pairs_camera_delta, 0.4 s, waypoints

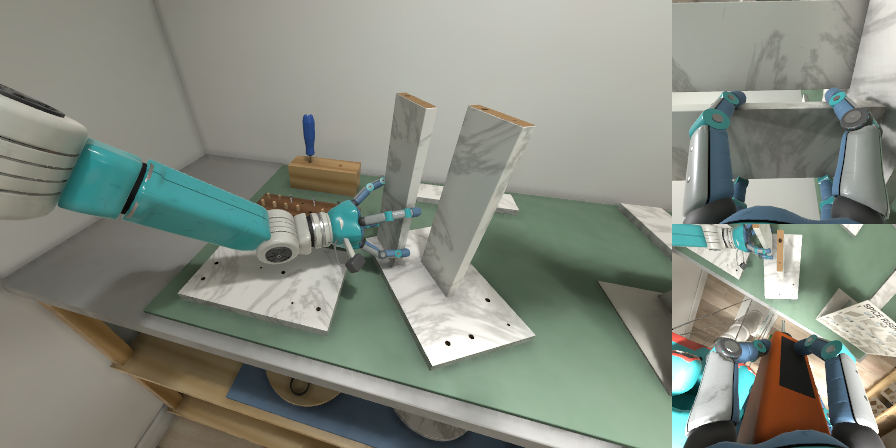R 235 -217 19, -1 77 64, 88 32 -36, 37, tips 0 -26 122, 24 0 122, 0 24 122, -26 0 122. L 109 -11 458, 97 -15 20, 17 98 -8, 118, tips 0 63 124, 60 0 125, 0 -68 123, -65 0 124. Base. Head 14 39. Camera 385, 0 -78 -62

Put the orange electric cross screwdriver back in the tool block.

R: position x=+0 y=-1 z=-1 grip=-15 thumb thumb_x=+0 thumb_y=+37 thumb_z=-27 index index_x=-46 index_y=+0 index_z=-42 middle middle_x=+1 middle_y=-46 middle_z=-44 ring ring_x=+48 ring_y=+0 ring_z=-45 | L: position x=-2 y=+4 z=+1 rotation rx=+0.1 ry=+0.4 rz=-0.7 grip=+8 thumb thumb_x=+0 thumb_y=+5 thumb_z=+0 index index_x=+5 index_y=+0 index_z=+1 middle middle_x=+0 middle_y=-5 middle_z=+0 ring ring_x=-5 ring_y=+0 ring_z=+0 | base forward=+0 left=+0 turn_left=+0.0
